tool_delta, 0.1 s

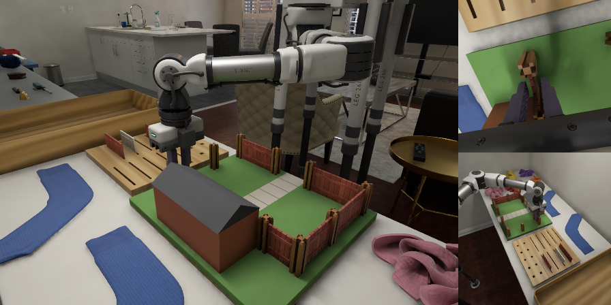R -111 330 583, 0 100 0, 73 0 69, 20. Base. Camera 406, 0 43 90, 100 0 0

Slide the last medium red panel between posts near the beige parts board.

R500500495
